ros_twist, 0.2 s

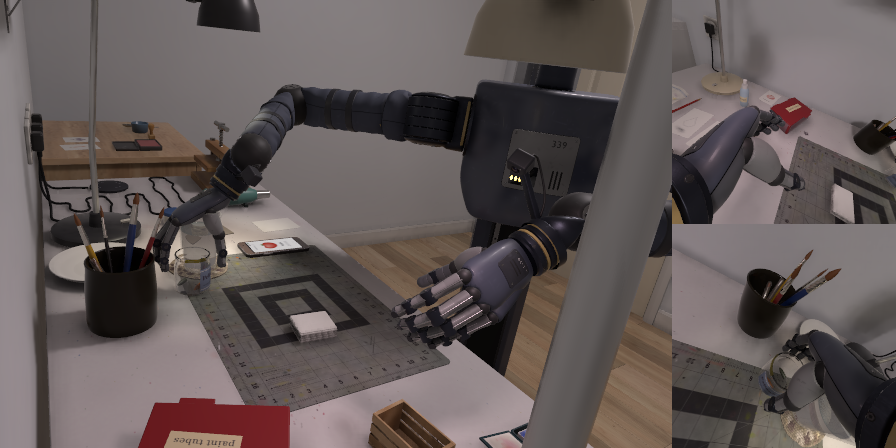R 415 -575 57, 11 8 -99, 58 -82 0, 84, tips 15 -3 124, 21 96 125, 4 97 126, -13 97 122, -28 97 106. L 577 -172 170, -12 -78 -62, -99 15 0, 88, tips 15 5 124, 21 -98 125, 4 -98 125, -12 -99 122, -28 -99 105. Camera 1129 -154 454, -91 -21 -35, -27 96 11

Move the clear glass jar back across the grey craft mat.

right_twist: {linear: {x: -0.015, y: -0.010, z: 0.134}, angular: {x: 0.00, y: 0.00, z: 0.00}}
right_gripper: {position: 0.084}
right_thumb: {thumb_x: 0.000, thumb_y: 0.000, thumb_z: 0.000}
right_index: {index_x: 0.000, index_y: 0.000, index_z: 0.000}
right_middle: {middle_x: 0.000, middle_y: 0.000, middle_z: 0.000}
right_ring: {ring_x: 0.000, ring_y: 0.000, ring_z: 0.000}
right_little: {little_x: 0.000, little_y: 0.000, little_z: 0.000}
left_twist: {linear: {x: 0.000, y: 0.000, z: 0.000}, angular: {x: 0.00, y: 0.00, z: 0.00}}
left_gripper: {position: 0.089}
left_thumb: {thumb_x: 0.000, thumb_y: 0.000, thumb_z: 0.000}
left_index: {index_x: 0.000, index_y: 0.000, index_z: 0.000}
left_middle: {middle_x: 0.000, middle_y: 0.000, middle_z: 0.000}
left_ring: {ring_x: 0.000, ring_y: 0.000, ring_z: 0.000}
left_little: {little_x: 0.000, little_y: 0.000, little_z: 0.000}
